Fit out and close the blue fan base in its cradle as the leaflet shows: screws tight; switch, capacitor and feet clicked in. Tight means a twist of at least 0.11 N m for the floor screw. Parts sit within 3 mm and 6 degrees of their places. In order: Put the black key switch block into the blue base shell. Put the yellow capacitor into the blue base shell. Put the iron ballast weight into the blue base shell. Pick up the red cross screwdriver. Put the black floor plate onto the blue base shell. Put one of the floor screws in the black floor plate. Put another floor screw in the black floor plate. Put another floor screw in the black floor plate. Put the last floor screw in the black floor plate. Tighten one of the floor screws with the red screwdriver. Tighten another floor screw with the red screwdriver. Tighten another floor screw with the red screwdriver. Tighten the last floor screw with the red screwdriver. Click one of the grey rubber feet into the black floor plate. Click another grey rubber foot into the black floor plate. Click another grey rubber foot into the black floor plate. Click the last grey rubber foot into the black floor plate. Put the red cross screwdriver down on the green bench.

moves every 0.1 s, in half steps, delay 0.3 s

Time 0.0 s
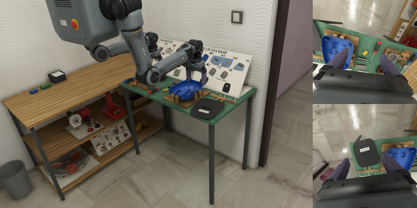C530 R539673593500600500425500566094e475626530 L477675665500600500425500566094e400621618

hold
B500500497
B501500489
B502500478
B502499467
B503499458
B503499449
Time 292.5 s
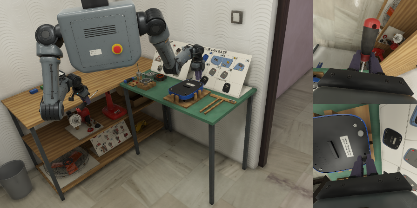C530 R553708674500600500572500569014e506647602 L362702616505592538419481556027e358649508

R500512500e498502498
R500510500e498502498
R500510500e498500502
R500510502500500500500e498498504
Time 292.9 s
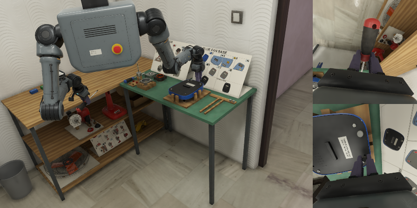C530 R553711675500600500572500570014e505647603 L362702616505592538419481556027e358649508

R500512500e498498502
R500512500
R498512500
R500510500
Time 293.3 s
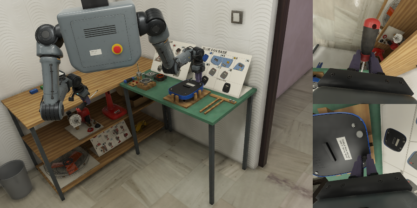C530 R553713675500600500572500569014e504647603 L362702616505592538419481556027e358649508

hold
hold
hold
R500500500
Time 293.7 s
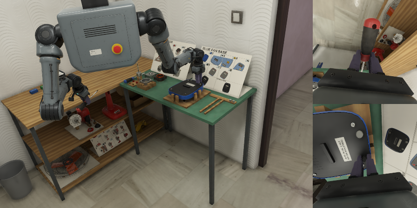C530 R553715674500600500572500569014e504647604 L362702616505592538419481556027e357649508

hold
hold
hold
R500500500500500500514
R500500500500500500512
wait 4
R500496500
R500484500
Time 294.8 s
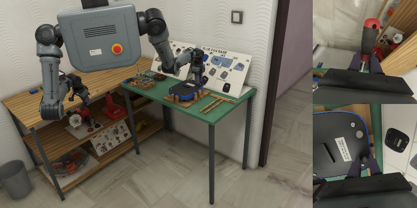C530 R553715675500600500572500569026e504647604 L362702616505592538419481556027e358649508

R500476500
R500476500
R507482493500500500503
R527490475
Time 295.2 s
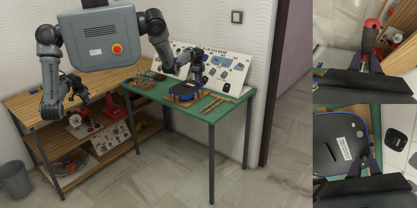C530 R553712674500600500572500569026e504647603 L362702616505592538419481556027e358649508

R549498455
R567500436
R574500427
R576500423
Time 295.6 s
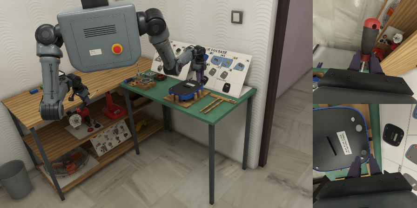C530 R558709669500600500572500569030e507649599 L362702616505592538419481556027e358649508

R578502423
R580500424
R578500423498500500500
R578500423
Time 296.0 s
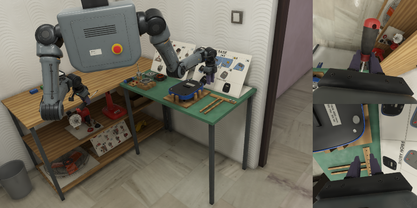C530 R573709655500600500572500569029e511650594 L362702616505592538419481556027e358649508

R576506425
R569522430
R556542445
R529562471
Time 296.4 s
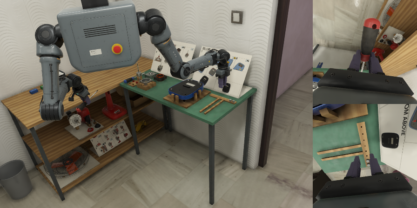C530 R592710636500600500572500569029e518649589 L362702616505592538419481556027e358649508

R509566493
R498556502
R498534502
R500514502
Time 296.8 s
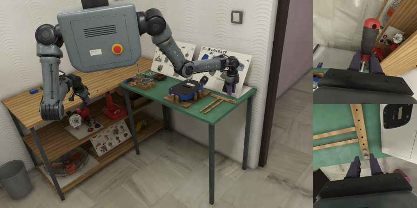C530 R600720628499600500572501569029e522647590 L362702616505592538419481556027e358649508

hold
hold
hold
hold
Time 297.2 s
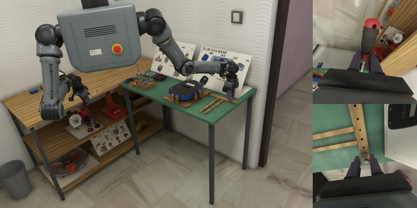C530 R600726628500600499572500569029e523646592 L362702616505592538419481556027e357649508

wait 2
R500512500
R500522502
R498522502502502500500
R498518502
hold
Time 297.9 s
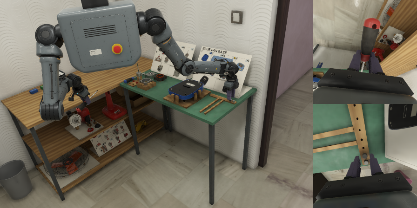C530 R600729628500600499572500569029e523645593 L362702616505592538419481556027e358649508

R500504500
hold
R500500500500500500470
hold
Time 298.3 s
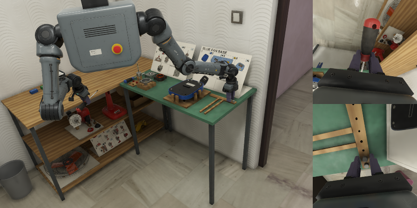C530 R599731629500600500573500569029e524645594 L362702616505592538419481556027e358649508

hold
hold
hold
hold
hold
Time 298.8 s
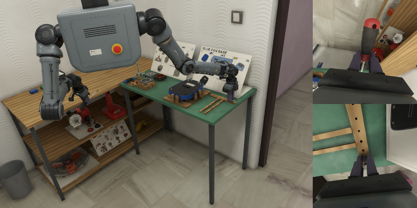C530 R599731629500600500573500569015e524645594 L362702616505592538419481556027e358649508

hold
R500474500
R500446500
R500424500
R496412502
R473414507
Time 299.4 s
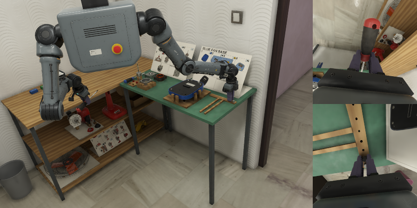C530 R599727629500600500573500569014e522646592 L362702616505592538419481556027e357649508

R446430515
R419462522
R405488525
R399500526
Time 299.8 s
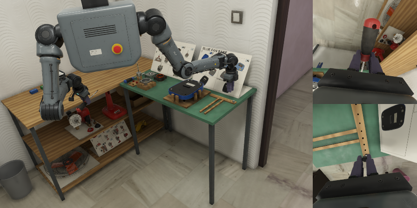C530 R597711629501600501573499569014e519649587 L362702616505592538419481556027e358649508

R399500528
R401500528500498502500
R401502526
R401502526
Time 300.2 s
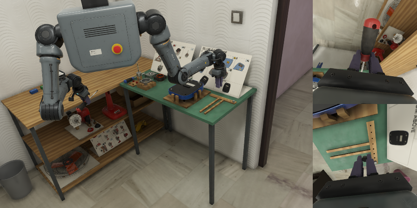C530 R578706634501600500573499569014e511654579 L362702616505592538419481556027e357649508

R401500526e475508473
R401500528e478506478
R401500526e486504483
R403500527e491502487
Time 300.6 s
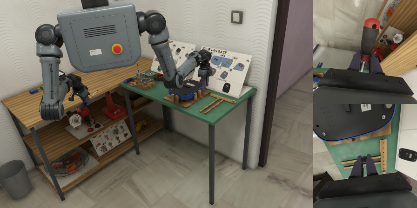C530 R553706641500600500572500569014e503657570 L362702616505592538419481556027e357649508

R403500527e495500493
R401500528e496500500
R403500527e498500504
R409500525e497502508
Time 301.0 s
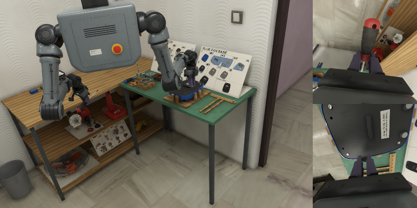C530 R532706647500600500572500569014e501657567 L362702616505592538419481556027e357649508

R417500522e495500514
R440504516e491500511
R463510510e487502509
R481508504e489502505
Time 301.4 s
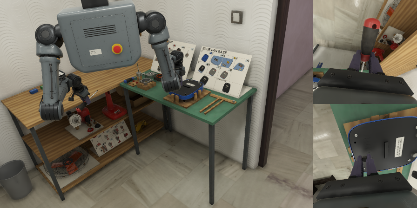C530 R511706653500600500572500569014e501657569 L362702616505592538419481556027e357649508

Re496500502
hold
hold
hold
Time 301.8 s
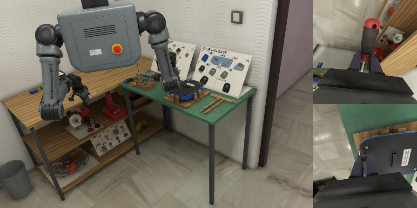C530 R504708654500600500572500569014e499657570 L362702616505592538419481556027e357649508

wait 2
R500504500
R500508500
R500510502
R500510502
R500510502
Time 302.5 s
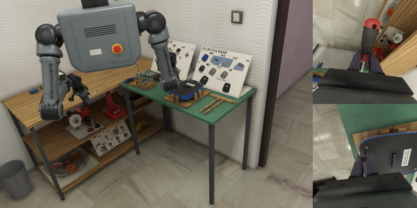C530 R504708654500600500572500569014e499657570 L362702616505592538419481556027e357649508

R498512502
R498512502
R500510502
R502510500
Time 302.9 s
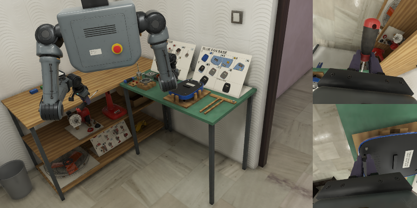C530 R504711655500600500572500569014e496658570 L362702616505592538419481556027e357649508

R500512500
R498512500
R500512500
R500510500
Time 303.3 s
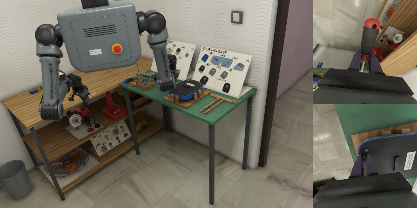C530 R504713655500600500572500569014e495658571 L362702616505592538419481556027e357649508

hold
hold
hold
R500500500
hold
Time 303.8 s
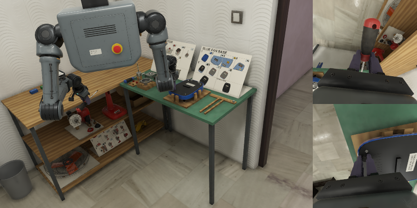C530 R504715655500600500572500569014e493658571 L362702616505592538419481556027e357649508

hold
hold
R500500500500500500514
R500500500500500500512
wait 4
R500496500
R500488500
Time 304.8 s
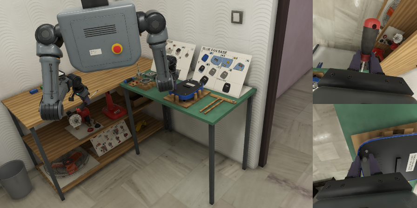C530 R504715655500600500572500569026e493658571 L362702616505592538419481556027e357649508

R500480500
R500476500
R508480499498500500503
R531490491
R556496485
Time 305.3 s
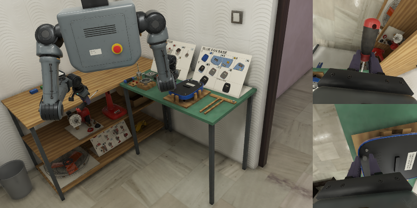C530 R504712655500600500572500569026e496658570 L362702616505592538419481556027e357649508

R577500475
R589502471
R595502469
R597500469
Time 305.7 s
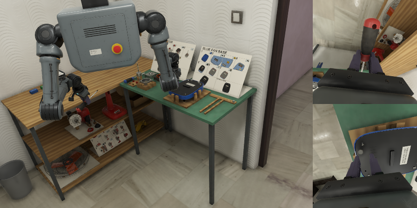C530 R512709653500600499572501569029e498657569 L362702616505592538419481556027e357649508

R597498471
R597500471
R599500470
R599500470
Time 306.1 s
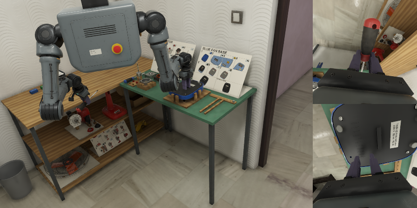C530 R533710646499600499572501569029e499657568 L362702616505592538419481556027e357649508

R597500469
R597500469
R597498471
R599498472
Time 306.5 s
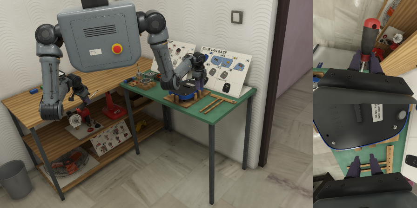C530 R552710640499600499572501569029e501657571 L362702616505592538419481556027e357649508

R599500470
R597500469
R597498469
R593506471
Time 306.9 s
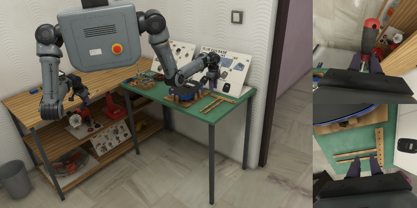C530 R577710633499600499572501569029e510654580 L362702616505592538419481556027e357649508

R583526474
R562548480
R531562491
R508562499
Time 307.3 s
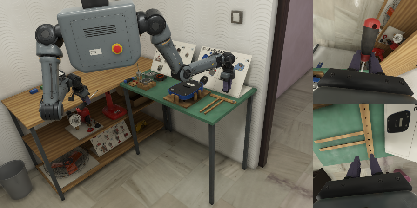C530 R598711626499600499572501569029e521648587 L362702616505592538419481556027e357649508

R498550500
R498532500
R500516500
hold
